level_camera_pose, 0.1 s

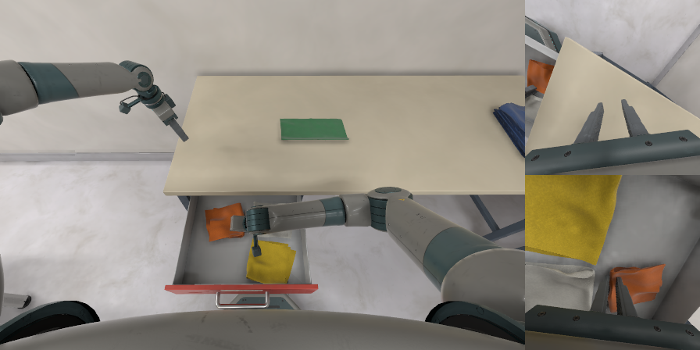R -75 816 314, -26 93 27, -97 -26 -3, 15. L -310 593 602, 16 98 13, -64 0 77, 42. Base. Head 0 55. Camera 1508, 0 82 57, 100 0 0
R481704328474593527403474497015 L423648401516598513436500577042 B500500500 E500500

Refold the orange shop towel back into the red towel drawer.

R483704329475593527403474497007
